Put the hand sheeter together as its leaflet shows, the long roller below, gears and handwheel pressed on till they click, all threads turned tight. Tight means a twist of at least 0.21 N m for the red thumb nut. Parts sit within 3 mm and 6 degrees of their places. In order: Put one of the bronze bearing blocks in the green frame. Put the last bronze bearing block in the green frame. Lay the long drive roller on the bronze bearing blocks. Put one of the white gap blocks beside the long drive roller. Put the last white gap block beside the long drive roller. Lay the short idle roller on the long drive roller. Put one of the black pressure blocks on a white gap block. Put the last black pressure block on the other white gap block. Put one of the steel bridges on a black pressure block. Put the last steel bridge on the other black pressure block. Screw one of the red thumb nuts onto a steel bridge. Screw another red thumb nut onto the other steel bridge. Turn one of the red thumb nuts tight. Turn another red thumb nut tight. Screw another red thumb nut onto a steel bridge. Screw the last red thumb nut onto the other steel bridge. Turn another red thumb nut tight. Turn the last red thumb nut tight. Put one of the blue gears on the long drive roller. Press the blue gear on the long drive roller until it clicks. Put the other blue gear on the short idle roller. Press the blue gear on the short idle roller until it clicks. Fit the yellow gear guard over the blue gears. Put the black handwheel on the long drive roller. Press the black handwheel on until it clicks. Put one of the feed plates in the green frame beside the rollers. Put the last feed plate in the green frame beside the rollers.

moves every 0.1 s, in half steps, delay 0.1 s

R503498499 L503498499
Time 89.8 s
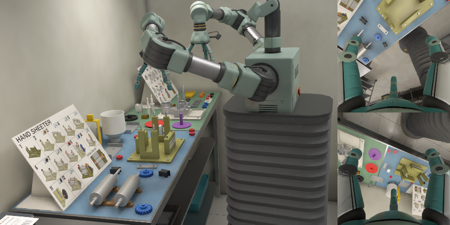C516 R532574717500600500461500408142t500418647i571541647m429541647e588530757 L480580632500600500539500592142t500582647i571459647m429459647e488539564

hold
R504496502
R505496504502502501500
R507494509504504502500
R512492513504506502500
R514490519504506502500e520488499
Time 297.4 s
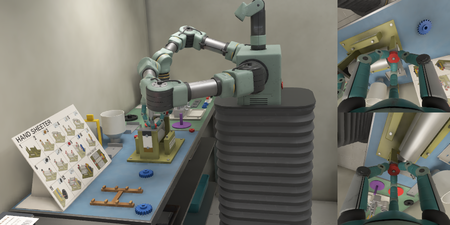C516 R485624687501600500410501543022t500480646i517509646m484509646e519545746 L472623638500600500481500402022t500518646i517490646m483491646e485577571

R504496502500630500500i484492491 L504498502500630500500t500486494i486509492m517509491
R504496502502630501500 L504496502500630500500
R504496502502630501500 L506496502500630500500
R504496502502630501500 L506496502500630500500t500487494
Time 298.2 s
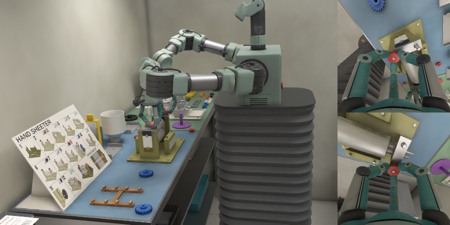C516 R485624687500600500552500585022t500481646i516509646m484509646e518549747 L472623639500600500404500528022t500519646i517491646m484491646e486566570

R502496501502630501500i485491492m516492491 L504496500500630500500
R503496503502630501500 L504496500500630500500
R501496503502630501500 L504498502500630500500
R503496503500630500500 L504498502500630500500
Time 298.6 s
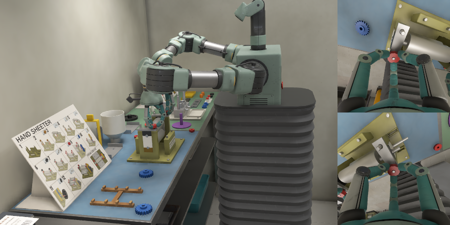C516 R485624687500600500598500518022t500481646i516509646m484509646e518551748 L472624639500600500457500590022t500519646i517491646m484491646e487561570

R503496503500630500500 L504496502499630502500
R503496503500630500500 L504496502499630502500
R503496503502630501500e496526505 L504498502500630500500
R503496503502632501500 L504496502500630500500
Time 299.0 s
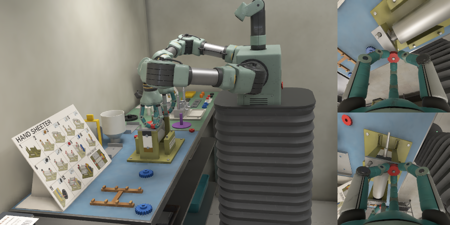C516 R485624687500600500580499440022t500481646i516509646m484510646e517555749 L472624639500600500538500593022t500518646i517491646m484490646e487557570

R503496503500632500500 L504496502500632500500
R503496503500630500500 L504498502499632502500
R503496503500630500500 L504498502499630502500
R503496503500630500500 L504496502500630500500t500486494i486509493m515510492
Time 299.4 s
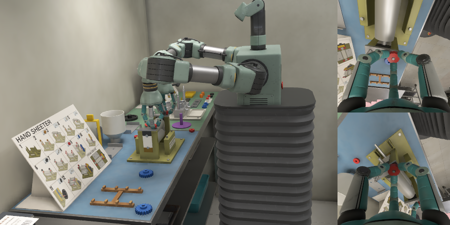C516 R485624687500600500508500400022t500481646i517509646m484510646e517560750 L472624639500600500594500533022t500518646i517490646m484490646e488554571

R504496502500630500500 L504496502500630500500
R504496502500622500500m515490491 L504498502500622500500
R504496502500584500500 L504498502500584500500
R504496502500540500500 L503496503500540500500
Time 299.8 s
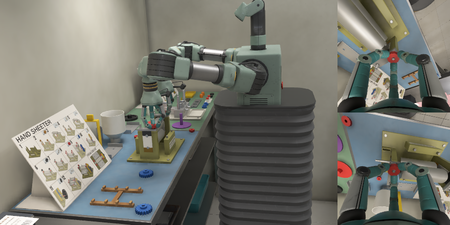C516 R485624687500600500434500425022t500481646i517509646m485510646e516564750 L472624638500600500590500456022t500518646i517490646m483490647e489551571

Rt500509496i486492493m512491494 Lt500488494i488508493m515510492
Rt500507497i488494494m510493495 Lt500487494i486509493m516510491
L504498502
R504496502500500500500t500506498i491495496m508495496 Lt500490496i490507495m513508494
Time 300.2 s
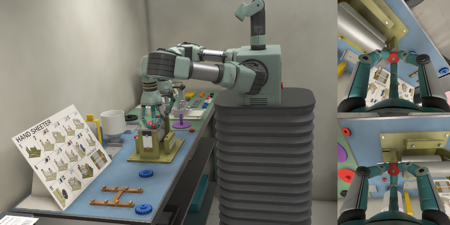C516 R485624687500600500427500431022t500480646i517509646m484509646e516566750 L472624638500600500585500448022t500518646i517490646m483491647e489550571

Rt500502499i497498499m503498499 Lt500497498i497502498m504503498
Rt500499500i501500500m499500500 Lt500501500i501500500m499500500
Rt500498500i502501500m498501500 Lt500502500i502499500m498499500
Rt500497500i503501500m497502500 Lt500503500i503498500m498499500
Rt500496500i503502500m497502500 Lt500504500i504498500m497498500
Ri504502500m496503500 L502496501t500506500i504498500m495497500
Ri503502500 Lm497498499
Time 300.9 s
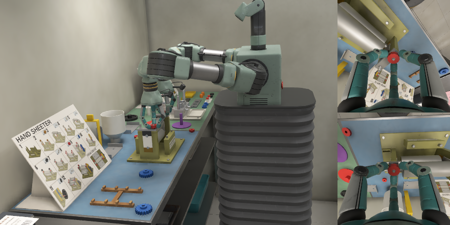C516 R485624687500600500427500431031t500476646i521511647m480512647e516565750 L472624639500600500585500448031t500523647i521488646m480489647e489550571

Rt500499500 Lm498499500
R504498502t500499500
Rm499500500
L504498502
R504498502500492500500 L504498502500494500500
R504498502500454500500 L504498502500454500500
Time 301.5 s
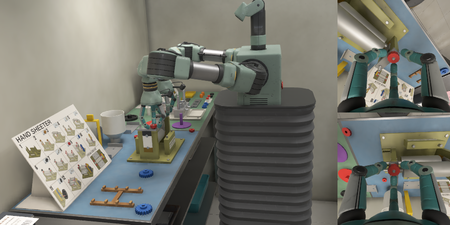C516 R485624687500600500427500431037t500474646i523513647m477513647e516565750 L472624638500600500585500448037t500527647i523487646m477487647e489550571

R502498501500410500500 L502498501500410500500
R502498501500380500500 L502498501500380500500
R502498501500372500500 L504496502500372500500
R502496501499370502500 L504498502500370500500
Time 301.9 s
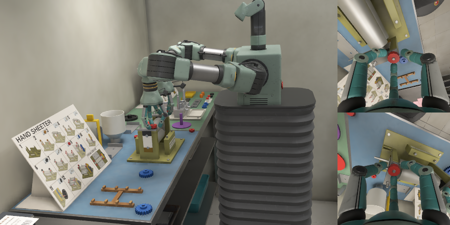C516 R485624687501600500466500406037t500474646i523513647m477513647e516562750 L472624639500600500600500491037t500527647i523487646m477487647e488552571

R504496502500370500500 L504496502500370500500
R504496502498370499500 L504498502500370500500
R504498502498370499500 L504498502500370500500
R502498501500370500500 L502498501500370500500
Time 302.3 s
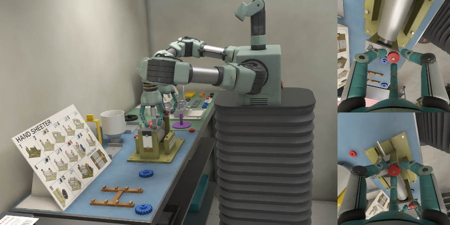C516 R485624687501600500547500412037t500474646i523513647m477513647e517558749 L472624639500600500573500568037t500527647i523487646m477487647e488555570

R502498501499370502500 L502498501500370500500
R504498502500370500500 L502496501500370500500
R504496502500370500500 L504496502500370500500
R504498502500370500500 L504496502500370500500
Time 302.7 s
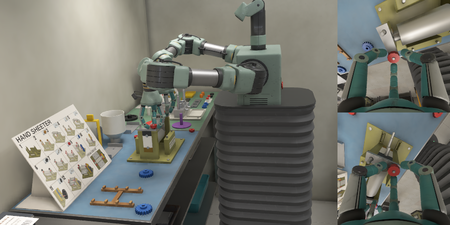C516 R485624687500600500597500476037t500474646i523513647m477513647e517554748 L472624639500600500499500600037t500527647i523487646m477487647e487559570

R502498501498370499500 L504498502500370500500
R504498502498370499500 L504498502500370500500
R504496502498370499500 L504498502500370500500
R504496502499370502500 L502498501500370500500
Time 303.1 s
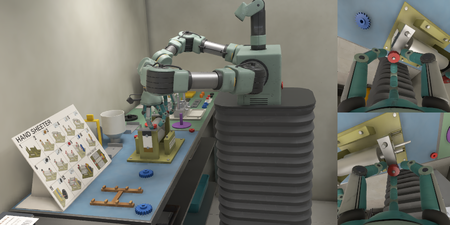C516 R485624687501600500583499556037t500474646i523513647m477513647e518551747 L472624639500600500425500566037t500527647i523487646m477487647e487563569

R502498501499370502500 L502498501500370500500
R502498501499370502500 L502498501500370500500
R504498502500370500500 L504496502500370500500
R504496502500370500500 L504498502501370498500
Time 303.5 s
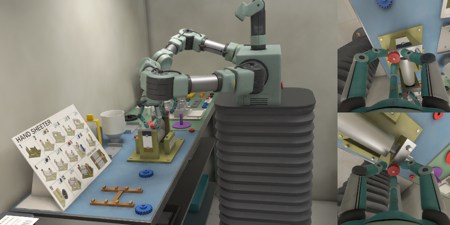C516 R485624687500600500514500599037t500474646i523513647m477513647e518548747 L472624638500600500401500488037t500527647i523487646m477487647e486568569

R502496501498370499500 L503496503500370500500
R503498503498370499500 L503498503500370500500
R503498503500370500500 L504498502500370500500
R504498502500370500500 L504498502500370500500
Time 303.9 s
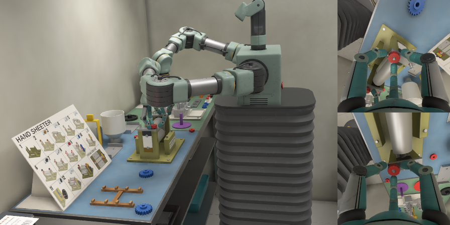C516 R485624687500600500436501577037t500474646i523513647m477513647e519546746 L472624639500600500442500418037t500527647i523487646m477487647e485573570

R503498499500370500500 L502496501500370500500
R502498501500370500500 L502498501500370500500
R502498501500378500500 L502498501501378498500
R504498502500416500500 L504498502500418500500
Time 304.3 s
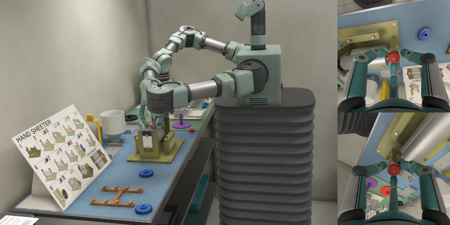C516 R485624687500600500400500504037t500474646i523513647m477513647e519545745 L472624638500600500522500402037t500527647i523487646m477487647e485579571

R504498502500460500500 L504496502500460500500
hold
hold
hold
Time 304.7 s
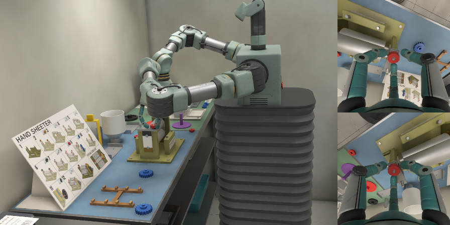C516 R485624687500600500405500467037t500474646i523513647m477513647e519544745 L472624638500600500556500417037t500527647i523487646m477487647e485582572

R504496502t500508500i495498500m505497500 Lt500495500i494504501m505503500
R504494502t500510500 L501498503i492505501
R504494502497500501500t500505500i495497500 Lt500495500i496502500m505503500
R502496501497508501500t500499500i495497500m505497500 L503498503500508500500t500495500i495502499m505503499
R502498501500546500500t500503499i496498499m503498499 L504496502500548500500t500495500i498501499m505502500
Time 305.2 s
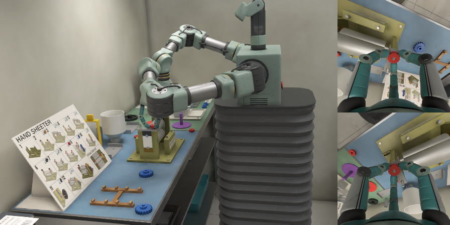C516 R485624687500600500405500468026t500481647i519511647m481511647e519544745 L472624639500600500556500417026t500522647i518490647m481489647e485582572

R502498501500590500500t500508497i492495495m508496496 L502496501500590500500t500497499i494503498m505502498
R504498502500620500500t500511496i487494493m511493494 L502498501499620502500t500493496i489507494m512505494
R504498502500628500500 L504498502499628502500t500488493i483511490m517509490
R502498501500630500500t500511495i487494493m512492493 L504496502500630500500i483511490
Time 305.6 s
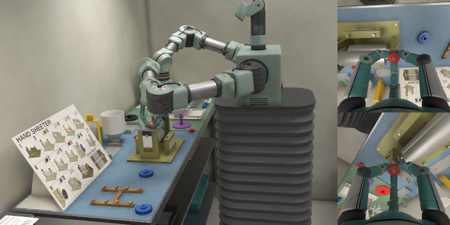C516 R485624687500600500401500514023t500481647i518509646m484510646e519545746 L472624639500600500513500401023t500520647i516490647m483491647e485578571

R502498501500632500500t500512495i485493493m513491493 L502496501500630500500
R502498501500632500500t500513494i484492492m515491492 L502496501500630500500i484509491
R501498503500630500500 L502496501499630502500
R503498503500630500500 L501496503500630500500m516507492
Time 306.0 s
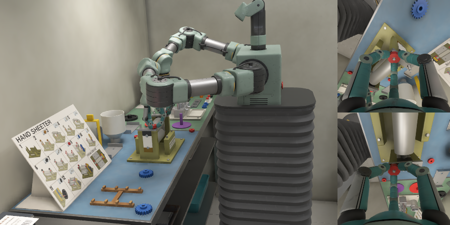C516 R485624687500600500444501583022t500482646i517509646m484510646e519546746 L472624639500600500435500424022t500519646i516491646m483492646e485572570

R503496503500630500500 L501496503500630500500
R503496503500632500500 L503496503500632500500
R503498503502632501500 L503496503499632502500
R503498503502630501500 L503496503499630502500
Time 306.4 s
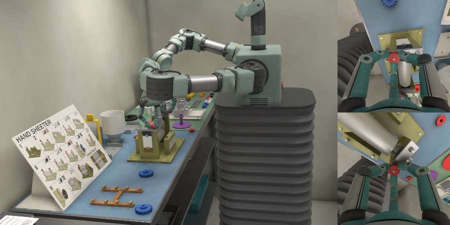C516 R485624687500600499524501597022t500482646i517509646m484510646e518548747 L472624638500600500400500498022t500519646i516491646m483491646e486567570

R503498503500630500500 L503496503500630500500
R503498503500630500500 L503496503500630500500
R503498503500632500500 L503496503500630500500
R504498502500632500500i485493493 L504496502500632500500t500489495i484511491
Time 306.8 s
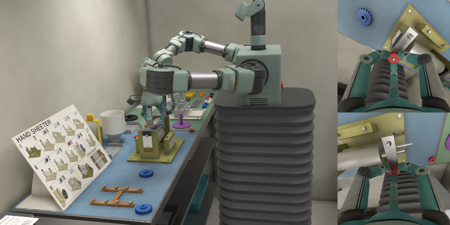C516 R485624687500600499588500547022t500482646i517509646m484510646e518551748 L472624638500600500432500573022t500519646i516491646m483491646e486562570

R504498502500630500500 L504496502500632500500
R506498502500630500500 L504496502500630500500
R506498502501630498500 L504496502500630500500
R506498502501630498500 L503496503500630500500
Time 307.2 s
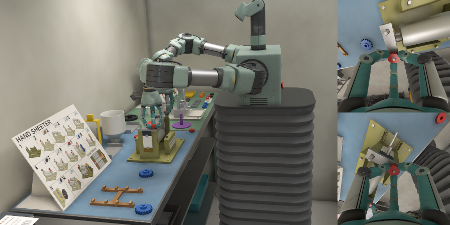C516 R485624687500600500594500466022t500482646i517510646m484510646e517554749 L472624638500600500509500600022t500519646i516491646m483491646e487558570

R504498502500632500500 L506496502500630500500
R504498502500632500500 L506496502500630500500
R504498502500630500500 L504496502500632500500
R504498502500630500500 L504496502500632500500
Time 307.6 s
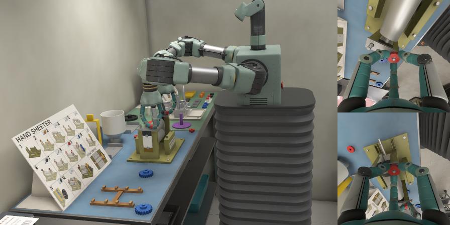C516 R485624687500600500537500407022t500482646i517510646m484510646e517558750 L472624639500600500580500560022t500519646i516491646m483491646e488554571

R504498502500630500500 L504496502500630500500
R504498502500630500500 L504496502500630500500
R504498502500624500500 L504496502500622500500
R504498502500584500500 L504496502500584500500
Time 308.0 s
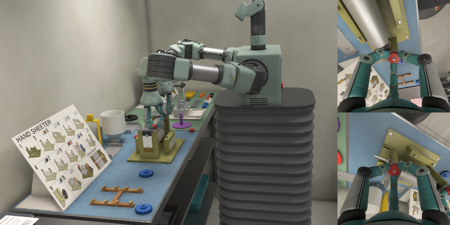C516 R485624687500600500456500410022t500482646i517510646m484510646e516562750 L472624639500600500598500481022t500519646i516491646m483491646e488551571

R504498502500540500500t500513494i484493492 L504496502500540500500
Rt500511495i486495494m512492493 Lt500491496i486508493m514507493
Rt500509496i489496495m510493495 Lt500493497i488507494m511506494
hold
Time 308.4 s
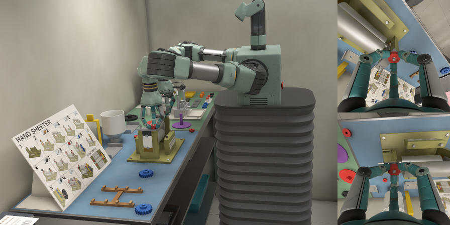C516 R485624687500600500426500433022t500482646i517510646m484510646e516565750 L472624639500600500584500446022t500519646i516491646m483491646e489550572

hold
hold
R502498501
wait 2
Rt500505498i494498498m505497498 Lt500496499i494504498m506503498
Rt500501500i499500500m501500500 Lt500501500i499500500m501500500
Rt500498500i501501500m499501500 Lt500501500i501499500m499499500
Rt500497500i502501500m498501500 L504496502t500503500i502499500m498499500
Rt500496500i503502500m497502500 Lt500504499i503498499m497498499
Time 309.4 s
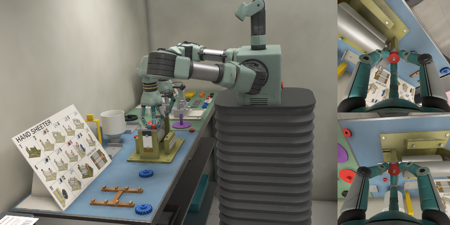C516 R485624687500600500426500432026t500480647i519511647m482511647e516565750 L472624639500600500585500447026t500521646i517490647m481490647e489550572

Rt500494500i505503500m495503500 Lt500504500i506497500m496498500
Ri503502500m496502500 Li505497500m497498500
Lt500502501
Lm499499500
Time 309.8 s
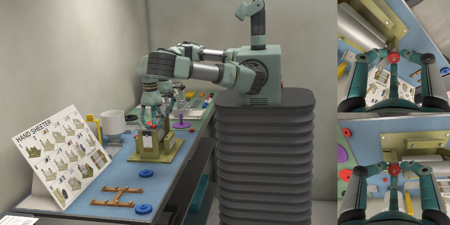C516 R485624687500600500426500432036t500474647i522513647m478513647e516565750 L472624639500600500585500447035t500525646i522487647m478488647e489550572

hold
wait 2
R502498501499476502500 L502498501500476500500
R502498501499430502500 L502498501500430500500
R504498502500390500500 L502498501500390500500
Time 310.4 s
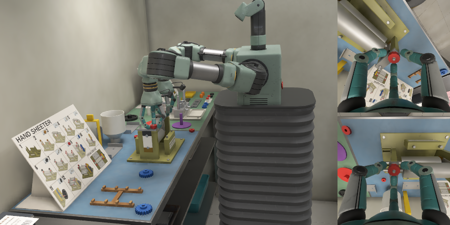C516 R485624687500600500433500426037t500474647i522514647m478513647e516565750 L472624639500600500589500454037t500526647i523487647m477487647e489550572

R504498502500372500500 L504496502500372500500
R502498501500368500500 L504496502500368500500
R502498501500366500500 L504498502500366500500
R502496501500366500500 L502498501500366500500
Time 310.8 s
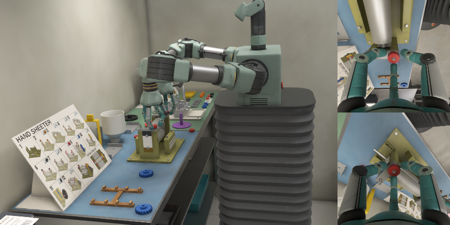C516 R485624687500600500507500400037t500474647i522514647m477513647e517560750 L472624639500600500594500533037t500526647i523487647m477487647e488553571

R504496502500366500500 L502498501500366500500
R504498502500366500500 L504498502500366500500
R504498502499366502500 L504498502500366500500
R504498502497368501500 L504496502500368500500
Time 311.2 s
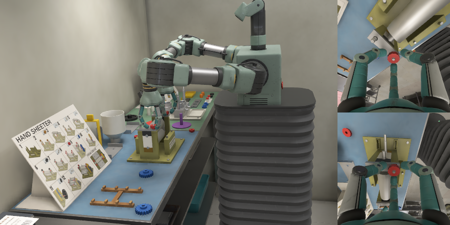C516 R485624687500600500580500441037t500474647i522514647m477513647e517555749 L472624639500600500537500593037t500526647i523487647m477487647e487557571

R504496502500368500500 L502496501500368500500
R504498502500366500500 L502496501499366502500
R502496501500366500500 L504498502500366500500
R502498501500366500500 L504498502500366500500
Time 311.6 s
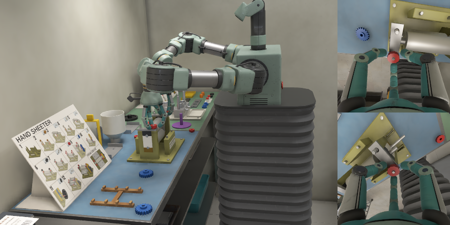C516 R485624687500600500598500522037t500474647i522514647m477513647e518552748 L472624639500600500454500589037t500526647i523487647m477487647e487561570

R502498501499366502500 L504498502500368500500
R504498502499366502500 L502498501500366500500
R504496502500368500500 L504498502500366500500
R504496502500368500500 L504498502500366500500
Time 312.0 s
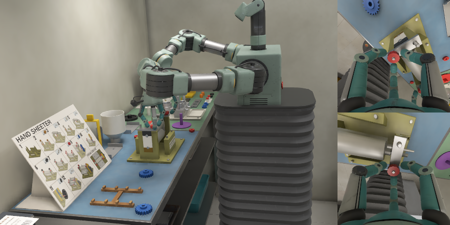C516 R485624687500600500547500588037t500474647i522514647m477513647e518549747 L472624639500600500403500523037t500526647i523487647m477487647e486566570

R502498501500368500500 L504496502500368500500
R502498501500366500500 L502498501500368500500
R504498502500366500500 L502498501500368500500
R504498502500366500500 L504498502498366499500
